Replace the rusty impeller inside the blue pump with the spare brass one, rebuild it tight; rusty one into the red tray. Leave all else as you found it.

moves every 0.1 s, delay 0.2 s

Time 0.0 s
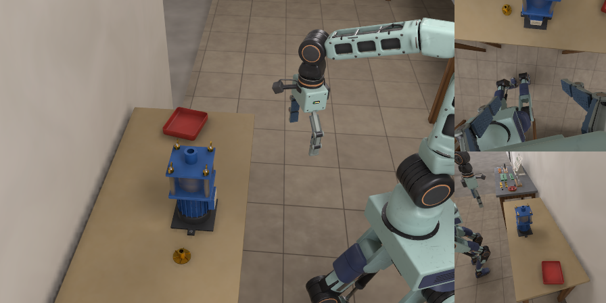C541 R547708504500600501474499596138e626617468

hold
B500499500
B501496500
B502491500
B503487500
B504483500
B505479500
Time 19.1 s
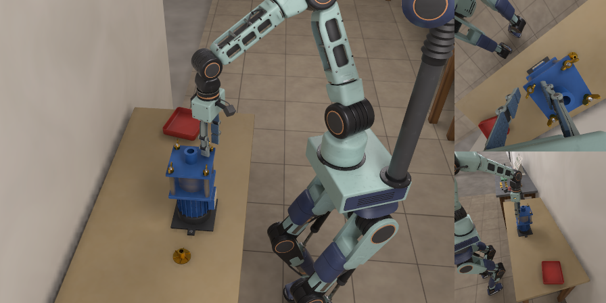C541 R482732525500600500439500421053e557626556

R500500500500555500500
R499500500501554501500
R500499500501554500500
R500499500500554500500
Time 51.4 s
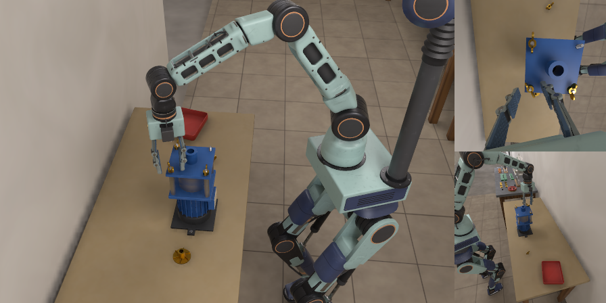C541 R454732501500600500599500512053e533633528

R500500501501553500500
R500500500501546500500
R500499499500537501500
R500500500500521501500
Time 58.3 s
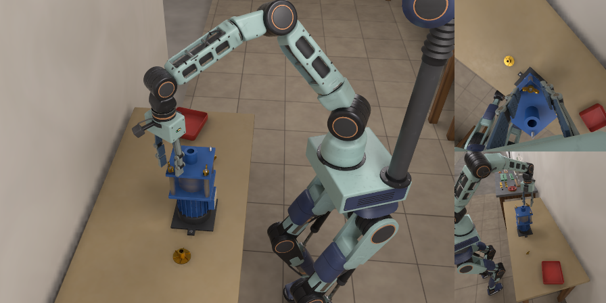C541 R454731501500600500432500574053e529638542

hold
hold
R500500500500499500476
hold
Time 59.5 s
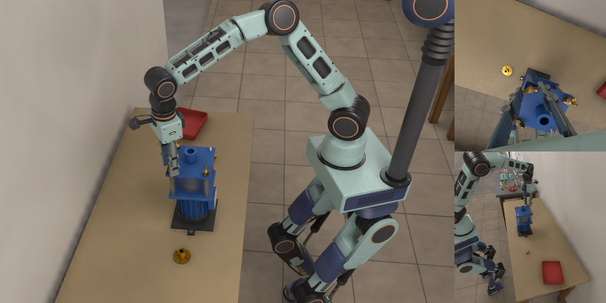C541 R454731501500600500451500587040e529637542

R501500499500453499500
R500500499500448499500e493510515
R500500499499446499500
R500500499499445499500
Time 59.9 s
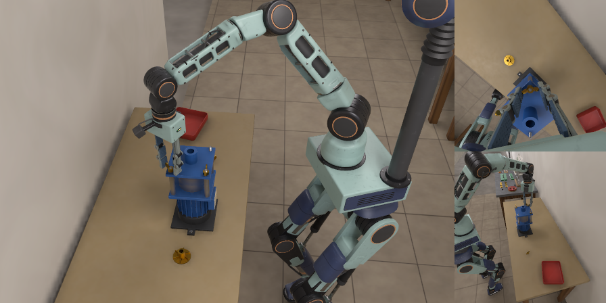C541 R454731501500600501413499549040e528639544

R500500499499445499500
R500500499500446498500e491515515
R500500499500445498500
R500499499500445498500
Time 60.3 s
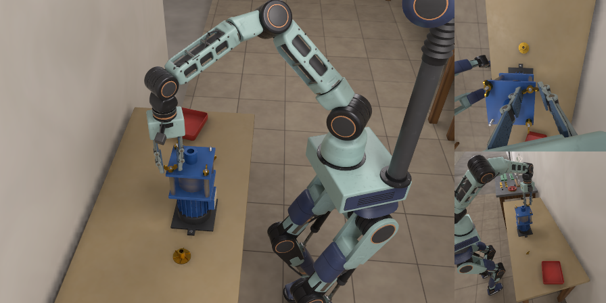C541 R454731501499600500408499460040e524645552

R500499499500445499500
R500498499500445499500e491517512
R500497498500445499500
R500496498500447499500
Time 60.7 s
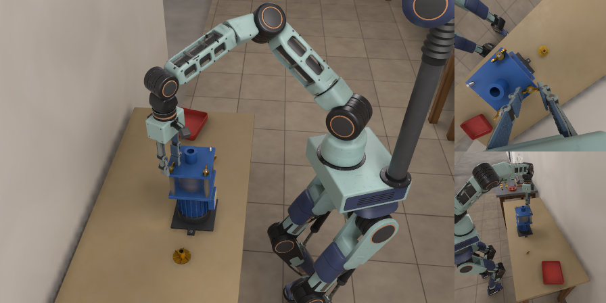C541 R454731501499600500468500405040e521651558

R500496498500453499500
R500497498500463499500e494512506
R500500499500479500500
R500500499499493500500
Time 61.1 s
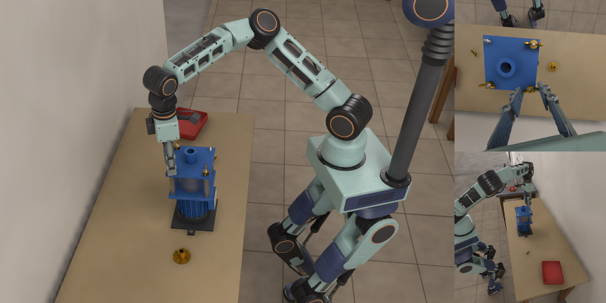C541 R454730501500600501536501407040e518656561

hold
hold
R500494499
R500487500500501500500
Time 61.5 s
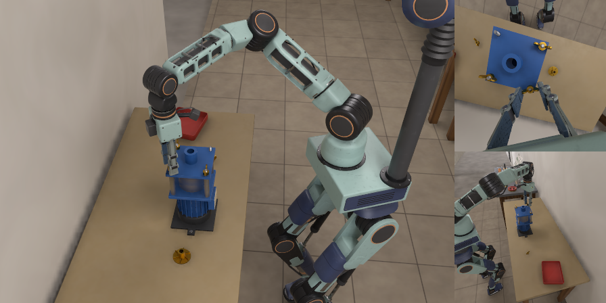C541 R454730501500600500542500409040e518657562

R502476506500502500500
R504469516500505500500
R507469533500511500500
R510476547500516500500e527487523
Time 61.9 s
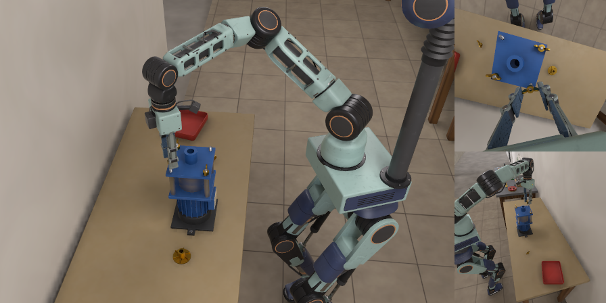C541 R455722503500600500540500409040e520655561

R512486556500521500500e531490528
R513498557500523499500
R513510556501524499500
R513520554501524499500
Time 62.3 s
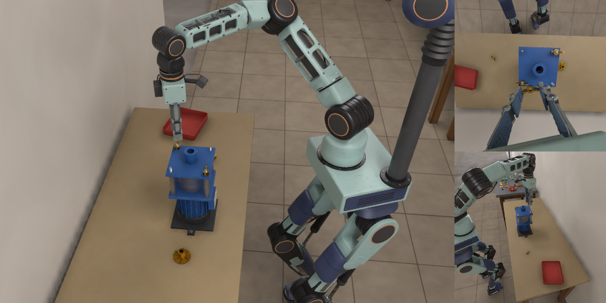C541 R460714527499600499511499401040e535648573

R511531549500524500500
R510539544500524500500e518506521
R508545536501523500500e510509518
R506550529501523500500
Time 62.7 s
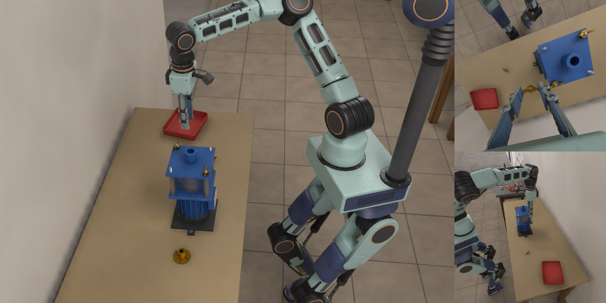C541 R464724547500600500478499402040e544647580

R505554522500523500500
R505557517500524500500
R503557512501523501500e491515507
R502557507501523501500e487518506
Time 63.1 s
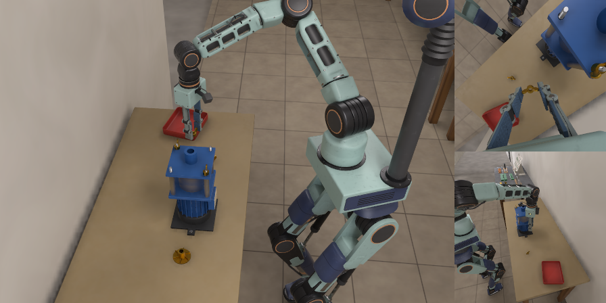C541 R467750559501600499441500419040e546653588

R501558504500523501500e484520504
R500555502500520501500e482520502
R501549500501514500500e483519501
R501542500501509500500
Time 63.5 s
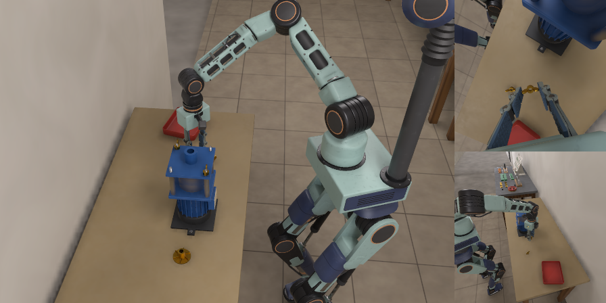C541 R467773562500600500420500440040e541660590

R500532500500504501500
R499524500
R500516500
R500510500
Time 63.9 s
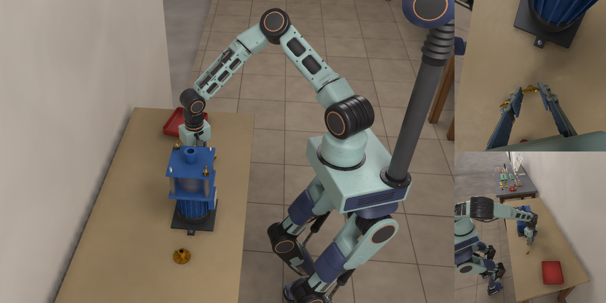C541 R467790562500600500414500450040e534668590

hold
hold
R499502500500500500513
hold
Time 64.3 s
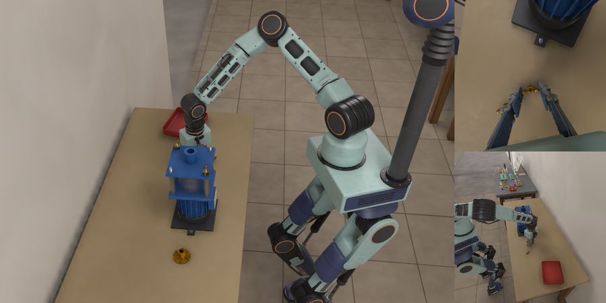C541 R468793562500600500414500450040e532670590

hold
R500499500
hold
hold
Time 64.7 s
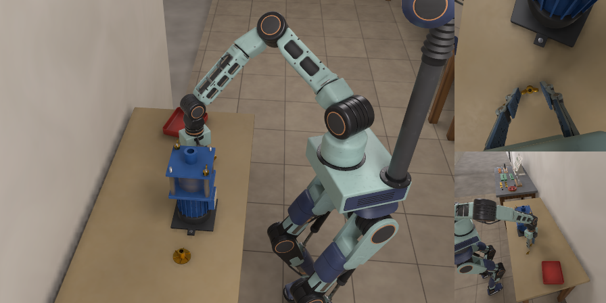C541 R467794561500600500414500450053e532671590

hold
R500493500
R500484500
R500471500500502500500e511484499
R500458500500505500500e515478498
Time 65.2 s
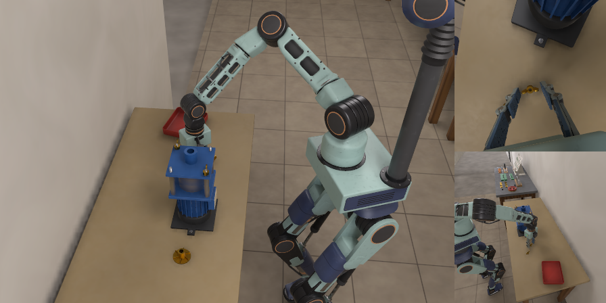C541 R467791562500600500414500450053e533668590

R500446500500513500500e518470493
R500439500500522500500e520465487
R500436500500530499500e520464482
R500435499500534499500e519464479
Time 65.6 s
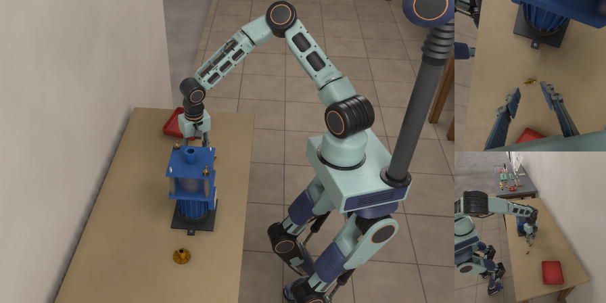C541 R467775562499600500409499458053e539660588

R501436493500536500500e518465475
R502439486500536500500
R504443476500536499500
R506446466500536499500
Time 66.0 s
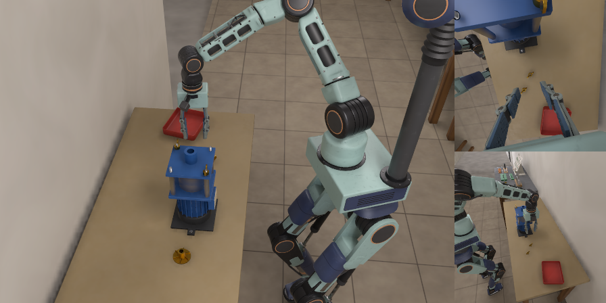C541 R468746560499600500400499506053e548644579

R508452458500536500500
R509456453500536500500
R510463449500536500500e510482463
R510469445500536500500
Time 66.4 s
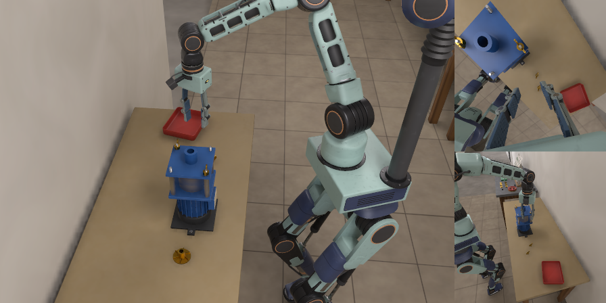C541 R471721544499600500421499562053e556627557

R511478442499535500500
R511487440499535500500
R511504445500533499500
R510519450500530500500
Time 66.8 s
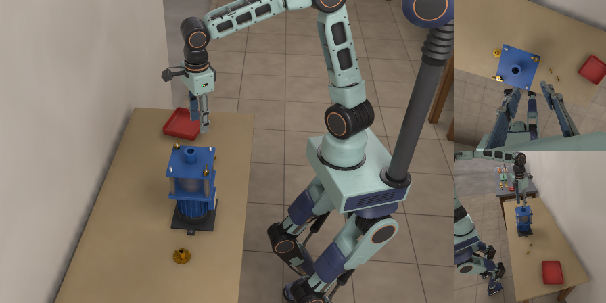C541 R476708519499600500464499593053e559622542

R506534464499523500500
R504542478499516500500e482506502
R501540491499508500500e483507506
R500533498499503500500e486506505
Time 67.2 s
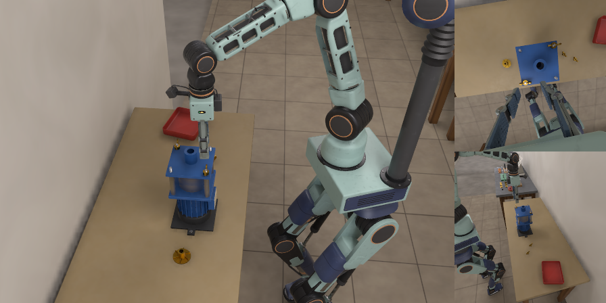C541 R480718500500600501503499600053e553623538

R501522500e491504504
R500513500500500501476
R500506500500500501500
hold
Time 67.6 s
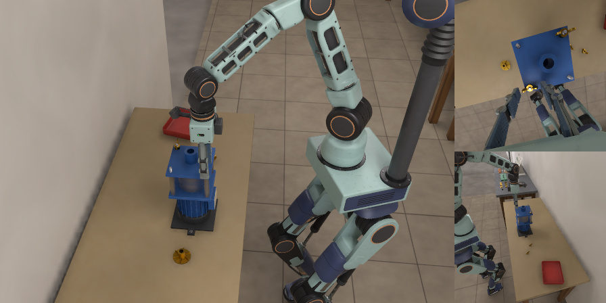C541 R480730499501600500508500600053e549625540

R500500501
hold
hold
hold
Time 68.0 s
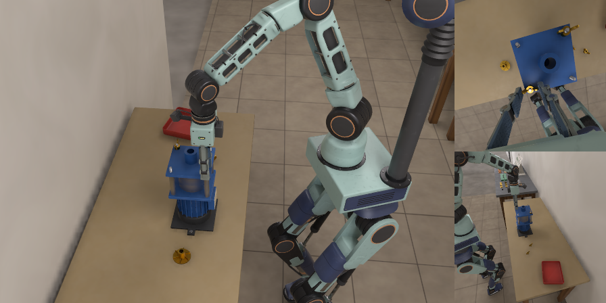C541 R480732499500600500509500600040e549625540

hold
R500500501500483500500
R500500501500465500500
R500500500500453499500e492507516
R500500500500448499500
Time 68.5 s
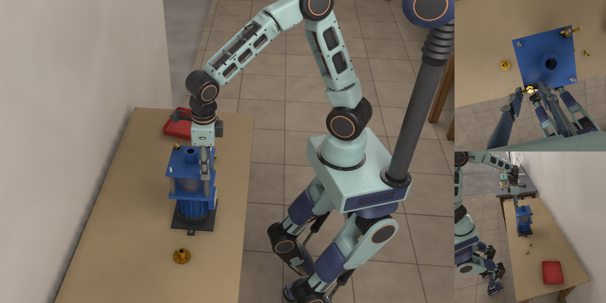C541 R480732499500600500499500600040e549625540

R500500500500446499500
R500500500499446499500e488512522
R500501499499445499500
R500501499499446499500e485517524
